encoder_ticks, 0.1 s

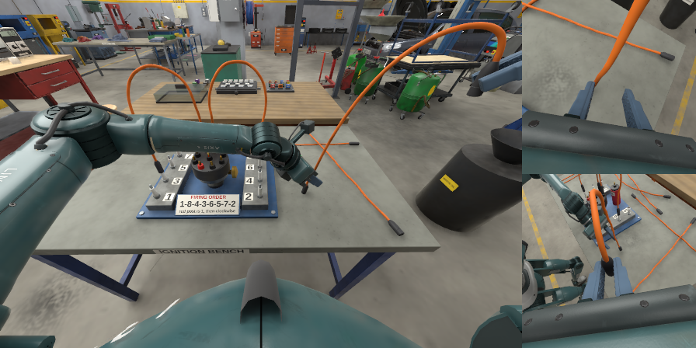R joints 125 80 -88 93 -44 92 -39, 399 -339 390, 27 69 -67, 93 -37 0, 15. L joints 93 13 -100 96 -104 38 22, 469 -144 122, 26 -65 -71, -93 -37 0, 44. Torso joints 330. Base. Head 0 43. Camera 112 0 463, 73 0 -68, 0 -100 0
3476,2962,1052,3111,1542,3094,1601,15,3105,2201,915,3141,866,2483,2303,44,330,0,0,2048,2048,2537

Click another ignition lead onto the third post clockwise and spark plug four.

3459,2974,1057,3047,1519,3121,1560,0,3092,2171,912,3099,868,2479,2288,44,330,0,0,2048,2047,2537
